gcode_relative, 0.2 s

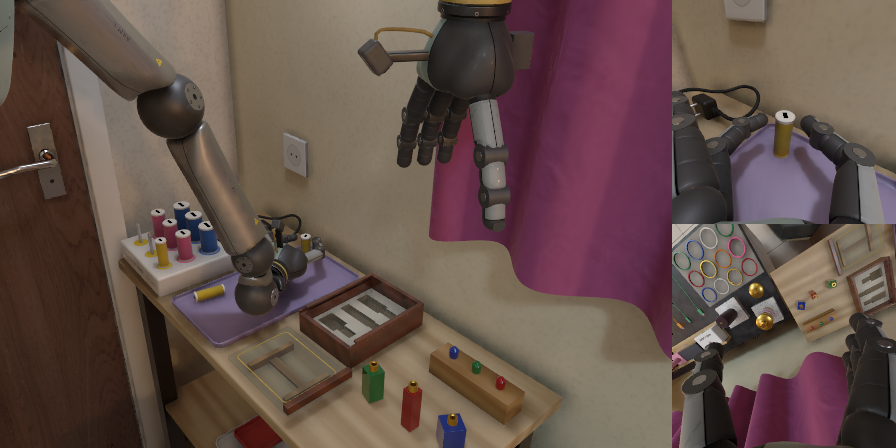R 529 -110 452, 0 0 -100, 0 100 0, 126, tips 0 -75 145, 23 74 147, 0 74 147, -23 74 147. L 506 488 58, 55 83 -7, 83 -55 1, 34, tips 0 27 145, 23 -96 135, 0 -25 147, -23 -98 133. Base. Camera 283 -573 673, 24 85 -47, 96 -27 0

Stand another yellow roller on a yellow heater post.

T2 G91 G1 X0.0 Y0.0 Z0.0 A-0.9 B0.8 C-0.5 S34.5
T2 M100 (index) 0.0 -2.4 -3.0
T2 M100 (ring) 0.0 -2.0 -1.2
